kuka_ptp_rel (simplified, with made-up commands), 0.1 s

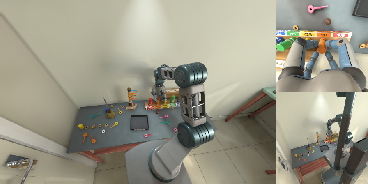R joints 67 -71 30 102 8 51 -41, 510 -158 113, -5 -9 -99, 77 63 -10, 37, tips 0 -28 157, 28 0 157, 0 28 158, -29 0 158. Torso joints 576. Base. Camera 17 145 788, 66 -16 -73, -23 -97 0

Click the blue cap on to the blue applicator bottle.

PTP_REL {A1 -0.45, A2 0.11, A3 -1.79, A4 -0.25, A5 0.41, A6 2.06, A7 -0.18}
GRIP(37.8)
